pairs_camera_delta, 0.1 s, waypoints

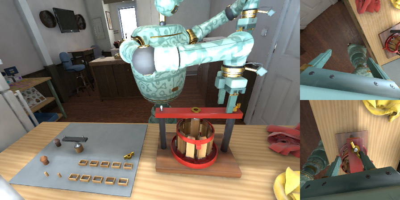R 289 20 516, 7 88 46, -1 46 -89, 58. L 498 -301 721, 9 88 46, -79 35 -51, 110. Base. Camera 543, -9 -88 -47

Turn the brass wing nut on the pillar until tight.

R: position x=-1 y=-12 z=+24 rotation rx=+0.0 ry=-3.4 rz=-1.4 grip=-1 | L: position x=+0 y=+0 z=+1 rotation rx=+0.1 ry=-0.1 rz=+0.0 | base forward=+0 left=+0 turn_left=+0.0
